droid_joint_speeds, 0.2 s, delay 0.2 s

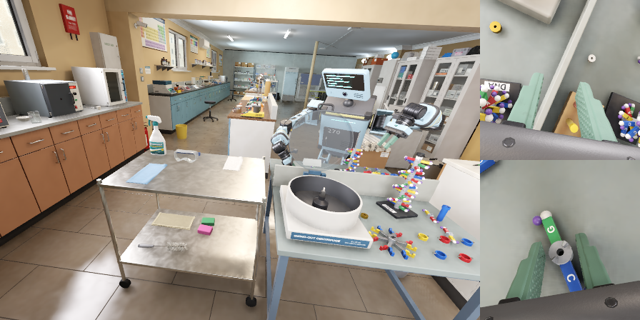R joints 104 26 -85 45 -56 78 -96, 628 -167 20, -17 65 -74, 97 26 0, 34. L joints 140 47 -93 79 -70 75 -18, 640 254 316, 31 -39 -87, -78 -63 0, 36. Torso joints 348. Base. Camera 1895 136 618, -79 -47 -40, -54 84 6

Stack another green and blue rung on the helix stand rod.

[0.03, 0.03, 0.00, 0.04, 0.00, 0.01, 0.04, 1.00, 0.00, 0.00, 0.00, 0.00, 0.00, 0.00, 0.00, 0.67, 0.000, 0.000, 0.000, 0.00]
